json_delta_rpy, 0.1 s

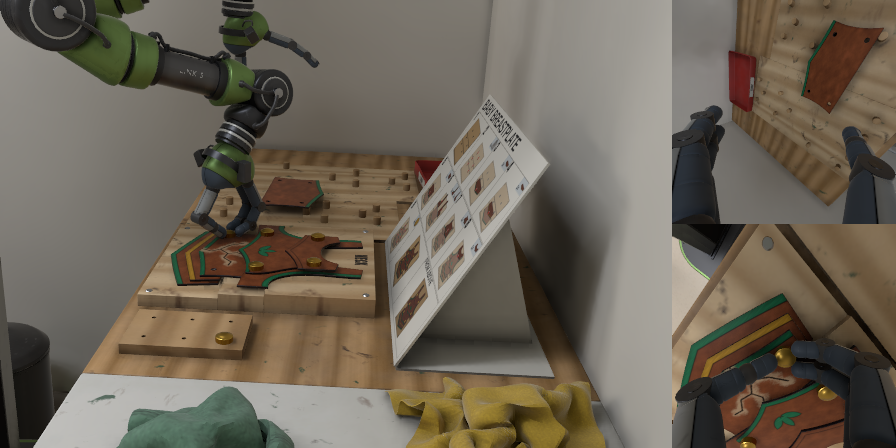R 370 -65 3, 0 1 -100, 71 71 1, 13, tips 0 -15 129, 12 16 131, -12 14 130. L 442 269 196, 58 8 -81, -80 -11 -59, 126, tips 0 75 145, 12 -74 147, -12 -74 147. Base. Camera 465 -1261 453, 6 94 -33, 100 -5 4

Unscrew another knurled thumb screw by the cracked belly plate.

{"right": {"position": {"x": 0.4, "y": 0.0, "z": -0.1}, "rotation": {"roll": 0.0, "pitch": 0.2, "yaw": 11.9}, "grip": 0.00}, "left": {"position": {"x": -0.2, "y": 0.3, "z": 0.0}}}
